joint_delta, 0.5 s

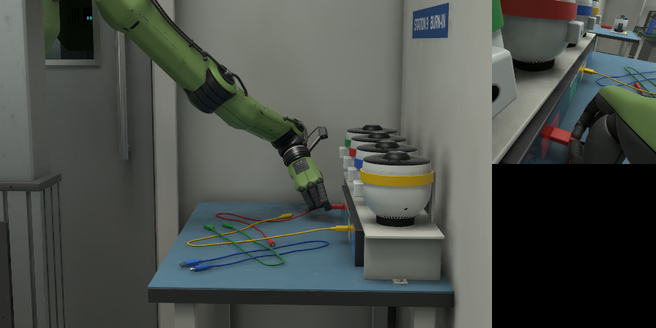R joints 19 39 39 -92 162, 285 -636 20, 0 -45 -90, -100 -4 3, 0, tips 16 38 105, 19 53 107, 7 45 63, -10 42 56. Torso joints 806. Base. Camera -1466 -643 406, 98 11 -16, 11 -99 -1

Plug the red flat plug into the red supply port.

R491500522486506500t502509495i502489493m500500500r500499500 B500500500
